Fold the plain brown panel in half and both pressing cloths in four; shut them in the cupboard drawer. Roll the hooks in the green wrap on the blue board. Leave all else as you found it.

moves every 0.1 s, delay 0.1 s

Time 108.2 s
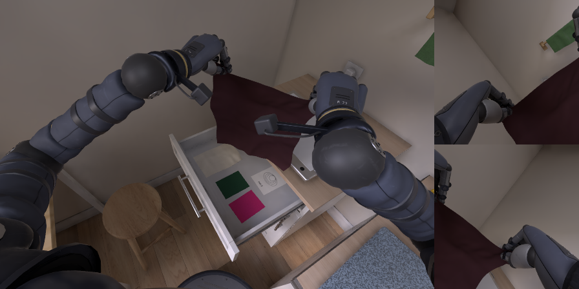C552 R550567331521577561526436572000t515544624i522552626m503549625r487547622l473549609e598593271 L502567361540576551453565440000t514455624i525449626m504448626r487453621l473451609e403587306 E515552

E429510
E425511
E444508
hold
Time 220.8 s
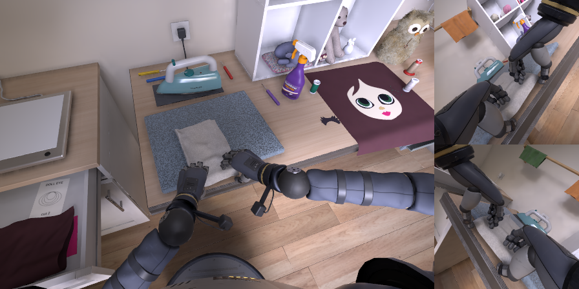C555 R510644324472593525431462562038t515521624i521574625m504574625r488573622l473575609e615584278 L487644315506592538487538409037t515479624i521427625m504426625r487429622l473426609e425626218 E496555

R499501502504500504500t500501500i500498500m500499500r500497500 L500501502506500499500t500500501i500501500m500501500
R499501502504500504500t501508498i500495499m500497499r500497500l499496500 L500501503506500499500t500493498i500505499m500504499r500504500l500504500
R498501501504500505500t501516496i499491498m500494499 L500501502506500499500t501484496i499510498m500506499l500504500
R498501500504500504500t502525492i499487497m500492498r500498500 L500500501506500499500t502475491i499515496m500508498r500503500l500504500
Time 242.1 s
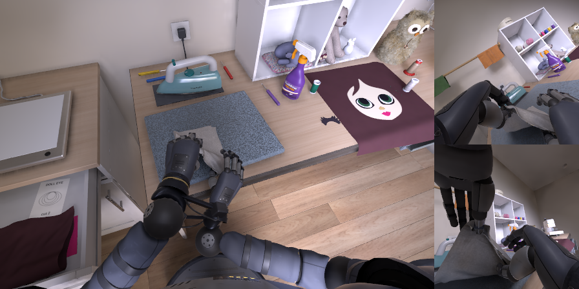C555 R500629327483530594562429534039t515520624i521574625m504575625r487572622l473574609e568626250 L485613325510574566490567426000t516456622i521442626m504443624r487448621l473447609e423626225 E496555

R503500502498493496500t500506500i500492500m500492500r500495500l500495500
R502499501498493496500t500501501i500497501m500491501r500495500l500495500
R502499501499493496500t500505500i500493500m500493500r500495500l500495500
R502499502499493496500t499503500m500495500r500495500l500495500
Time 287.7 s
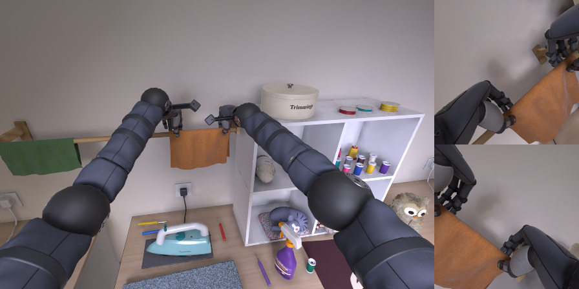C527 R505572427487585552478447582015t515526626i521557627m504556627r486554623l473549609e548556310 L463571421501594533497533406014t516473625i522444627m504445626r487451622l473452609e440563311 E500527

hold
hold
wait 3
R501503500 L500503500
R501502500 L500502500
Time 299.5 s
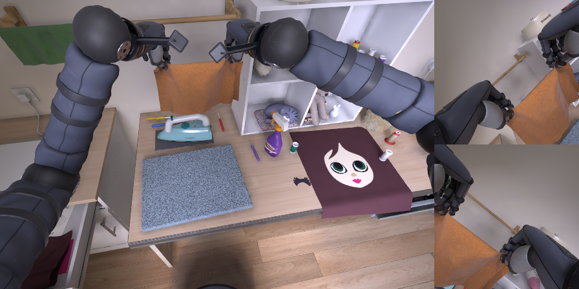C550 R507560376484585551475447581000t515540623i521551626m503549624r488546620l473549609e594556306 L466560368504591542491542410000t517461624i522450626m503454624r488453621l473452609e415587302 E500550

hold
hold
hold
R500500497 L500501497
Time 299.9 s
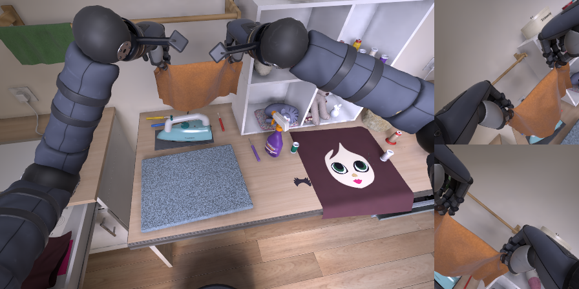C550 R507561375484585550475447581000t515540623i521551626m503549624r488546620l473549609e594556304 L466561368504591541491542410000t517461624i522450626m503454624r488453621l473452609e415587300 E500550

R500507500e500507500 L500507500e500507500
R500514501e500514500 L500514502e500514501
R500520501e500520500 L500519502e500519501
R500523501e500522500 L500522500e500522499
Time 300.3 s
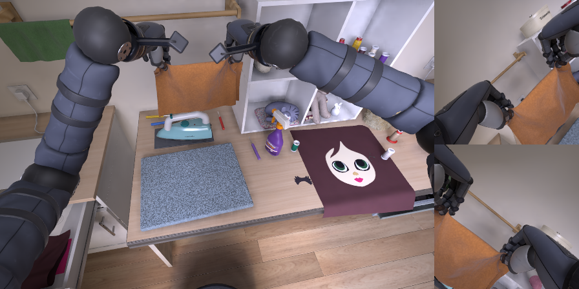C550 R507561375484585551475447581000t515540623i521551626m503549624r488546620l473549609e594555304 L465561368504591542491542410000t517461624i522450626m503454624r488453621l473452609e415586300 E500550

R500526499e500524499 L500525498e499524497
R500523499e500522500 L500523499e499523498
R500520499e500521500 L500521500e500521500
R500520500e500521500 L500520500e500521501
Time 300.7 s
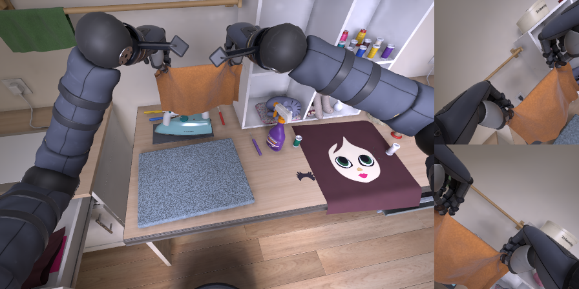C550 R507562376484585551475447581000t515540623i521551626m503549624r488546620l473549609e595556304 L466562368504591542491542410000t517461624i522450626m503454624r488453621l473452609e415587299 E500550

R500523500e500522500 L500522500e500522500
R500521500e500521500 L500521500e500521500
R500520500e500521500 L500520500e500521500
R500520500e500521500 L500520499e500521500
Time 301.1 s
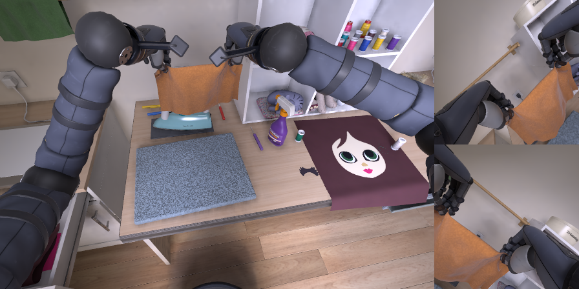C550 R507562375484585551475447581000t515540623i521551626m503549624r488546620l473549609e595556304 L466562368504591542491542410000t517461624i522450626m503454624r488453621l473452609e414587299 E500550

R500521500e500521500 L500521500e500521500
R500521500e500521500 L500520500e500521500
R500520500e500520500 L500519500e500520501
R500521499e500521500 L500520499e500521500
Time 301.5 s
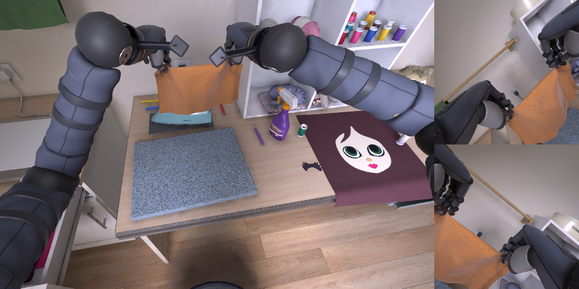C550 R507562376484585551475447581000t515540623i521551626m503549624r488546620l473549609e595556304 L466562368504591542491542410000t517461624i522450626m503454624r488453621l473452609e415587299 E500550

R500520499e500520500 L500521500e500521500
R500520500e500521500 L500521500e500521500
R500519500e500520500 L500519500e500520501
R500515500e499518501 L500515500e501517503
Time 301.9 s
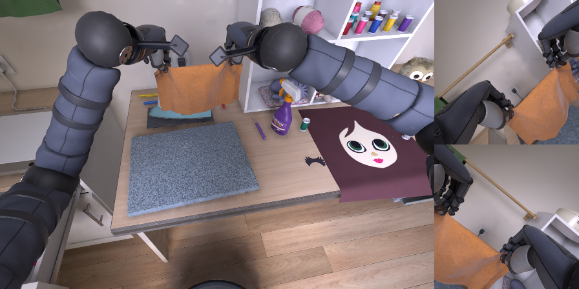C550 R507562376484585551475447581000t515540623i521551626m503549624r488546620l473549609e595555304 L466562368504591542491542410000t517461624i522450626m503454624r488453621l473452609e415587299 E500550

R500508500 L500509500e501511503
hold
R500500499 L500500499
hold
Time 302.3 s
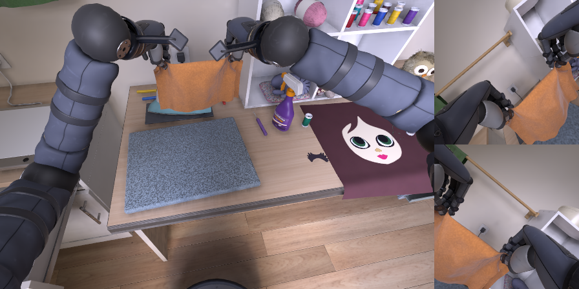C550 R507560376484585551475447581000t515540623i521551626m503549624r488546620l473549609e594555304 L466560368504591542491542410000t517461624i522450626m503454624r488453621l473452609e415587300 E500550

hold
hold
hold
R505507492500505500500 L507507502500507500500
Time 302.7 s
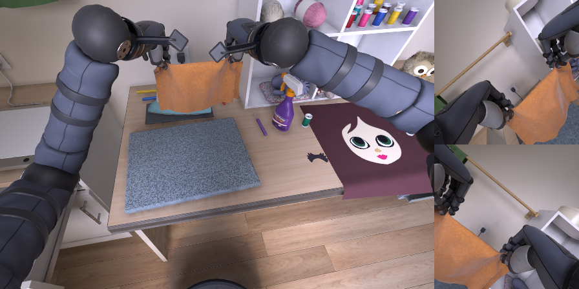C550 R507560375484585551475447581000t515540623i521551626m503549624r488546620l473549609e594556304 L466560368504591542491542410000t517461624i522450626m503454624r488453621l473452609e415587300 E500550

R510514483499510500500 L514514504500513500500
R512517480499512500500 L517517505501516499500
R512517481499512500500 L517516505501516499500
R512517481499512500500 L516517505501516500500
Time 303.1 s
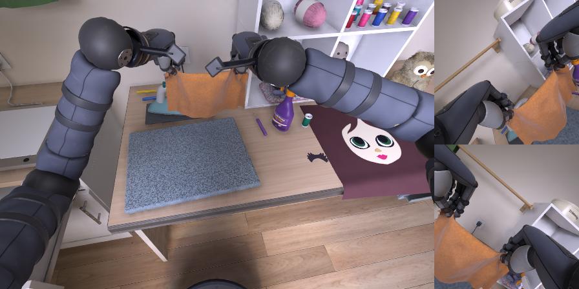C550 R512567368492585552488448584000t515540623i521551626m503549624r488546620l473549609e595559303 L473567370513591540472542414000t516461624i522450626m503454624r488453621l473452609e414591297 E500550

R512517480499512499500 L517517505501517500500
R512516481499513499500e499506500 L517517505500517499500
R511516481499513500500e497505501 L517517505500516499500
R511517481499512500500 L517517506501516499500t502474488
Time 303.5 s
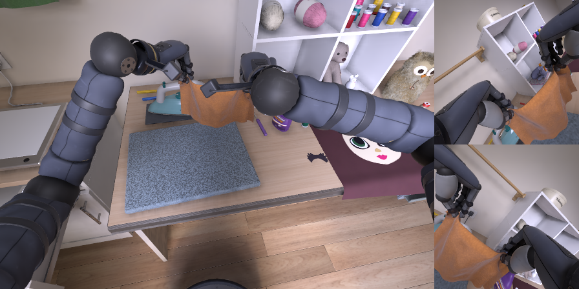C550 R517573361500586552502448586000t515540623i521551626m503549624r488546620l473549609e595562303 L479573372522590537454543422000t516461623i522450626m503454624r488453621l473452609e414594295 E500550

R512517481499512499500 L517517506501516499500
R512517481499512499500 L517516506501516499500
R511516481499512500500 L517516505500516500500
R507514485498511500500 L516514503500515500500
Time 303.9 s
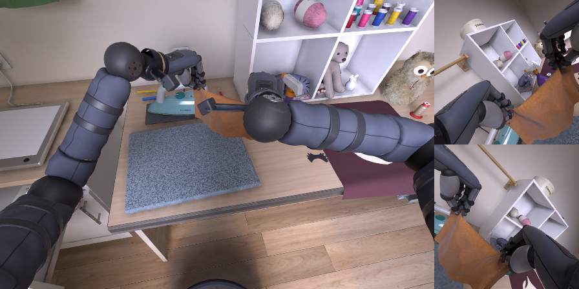C550 R522580352509586550517449585000t515540623i521552626m503549624r488546620l473549609e593566303 L487581374531590531437544435000t516461623i522450626m503454624r488453621l473452609e415595295 E500550

R500511489499508500500e488499506 L515511502500513499500
R491511489499506500500e488462515 L515510501501512499500
R497510490499508500500e489427517 L514510501501512499500
R504509491499510500500e485430512 L514510500500512499500e505498502
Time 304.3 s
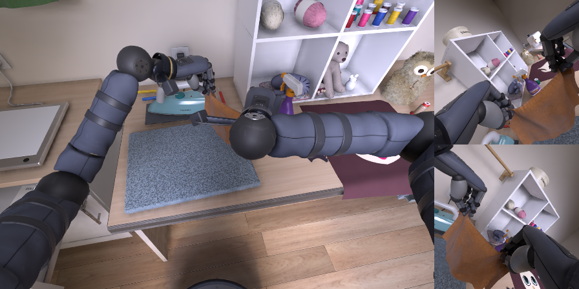C550 R522586347515587547527450583000t515540623i521552626m503549624r488546620l473549609e589562306 L494585375537590525426545449000t516461623i522449626m503454624r488453621l473452609e418594297 E500550

R505509491499510500500e482452507 L514510500500512499500e511498506
R501511491498509500500e477467506 L515510501500513500500
R501510492499509500500e476469505 L515510502500513500500
R500510491499508500500e476474504 L515510501500512499500
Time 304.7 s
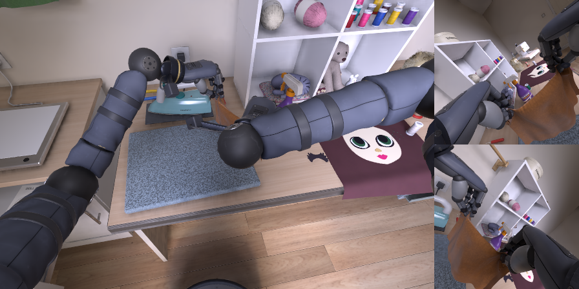C550 R523589343521587544538451579000t515540623i521552626m503549624r488546620l473549609e581539310 L500589375541589518418545464000t516461623i522450626m503454624r488453621l473452609e423593299 E500550

R500509490499508500500e477479503 L515509501501512499500
R500510490499508501500e477485502 L514510501501512500500
R500510491499509501500e477488502 L515511501500512500500
R500510491499509500500e478491502 L515511501500512499500
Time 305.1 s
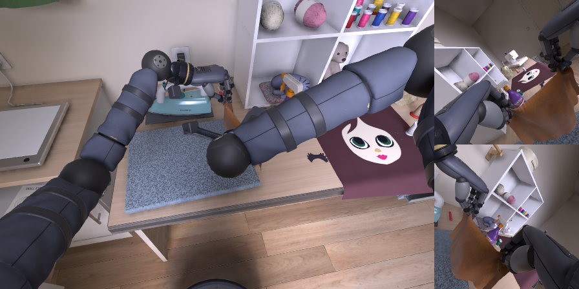C550 R524594339525588541548452574000t515540623i521552626m503549624r488546620l473549609e572530311 L507594375545589511414546480000t515461623i522450626m503454624r488453621l473452609e429591302 E500550

R500510490499508500500e479493501 L515510502500512499500
R499509490499508500500e481495501 L515510502500512500500
R500509491499508500500e483497501 L514508501500511500500
R500506495e490499501 L509505500501507500500
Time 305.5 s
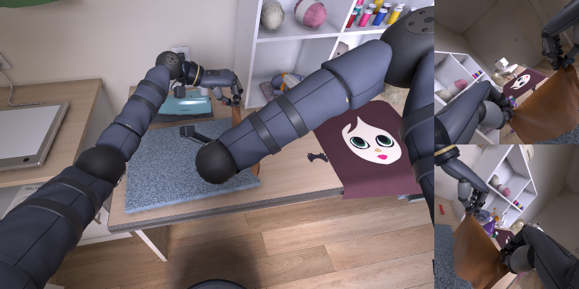C550 R524598335530588536557453568000t515540623i521552626m503549624r488546620l473549609e563527312 L514598375547588502412547495000t515461623i522450626m503453624r488453621l473452609e438585306 E500550

R500502498
hold
hold
hold
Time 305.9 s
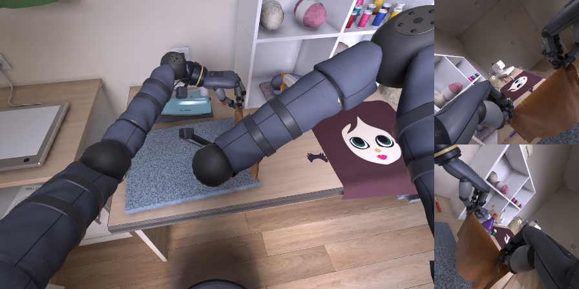C550 R524600334531588535558453566000t515540623i521552626m503549624r488546620l473549609e560527312 L515599375547588501412547499000t515461623i522449626m503453625r488453621l473452609e442583307 E500550

hold
hold
hold
hold
